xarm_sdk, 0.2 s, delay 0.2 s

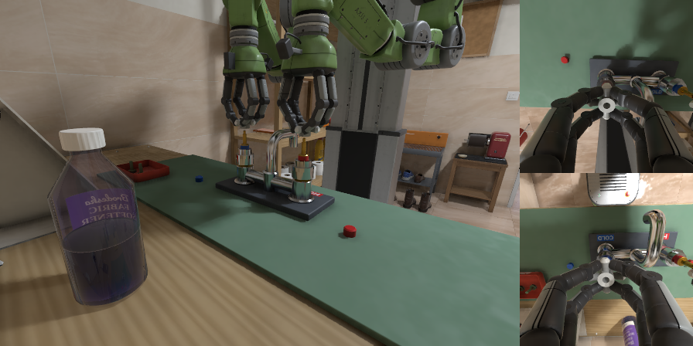R 487 -74 174, 0 0 -100, 1 100 0, 7, tips 18 -13 145, 18 11 145, -18 11 146, -18 -11 146. L 488 84 173, 0 0 -100, 0 -100 0, 7, tips 19 11 146, 18 -11 146, -18 -11 146, -18 13 146. Base. Camera 911 328 228, -73 -62 -30, -65 76 0
right.set_servo_cartesian([486.8, -74.4, 174.3, 180.0, 0.1, 179.4])
right.set_gripper_position(49)
right.move_thumb(18.1, -12.7, 145.4)
right.move_index(18.4, 10.5, 145.4)
right.move_middle(-18.4, 11.3, 145.9)
right.move_ring(-18.4, -11.4, 146.2)
left.set_servo_cartesian([487.9, 83.6, 173.0, -179.9, 0.0, -0.2])
left.set_gripper_position(46)
left.move_thumb(18.8, 11.5, 146.4)
left.move_index(18.4, -11.3, 146.5)
left.move_middle(-18.4, -10.8, 146.3)
left.move_ring(-18.4, 12.5, 146.3)
base.move(0.0, 0.0, 0.0)

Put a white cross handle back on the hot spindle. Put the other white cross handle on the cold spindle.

right.set_servo_cartesian([487.0, -74.9, 166.4, 180.0, 0.1, 179.4])
right.set_gripper_position(0)
right.move_thumb(19.1, 2.3, 138.3)
right.move_index(17.4, -10.5, 135.4)
right.move_middle(-19.4, -11.7, 133.9)
right.move_ring(-19.4, 12.6, 133.2)
left.set_servo_cartesian([488.1, 84.3, 164.0, -179.9, 0.0, -0.7])
left.set_gripper_position(0)
left.move_thumb(18.8, -5.6, 138.0)
left.move_index(18.4, 13.0, 133.3)
left.move_middle(-18.4, 13.5, 133.9)
left.move_ring(-18.4, -11.0, 134.4)
base.move(0.1, -0.1, 0.0)
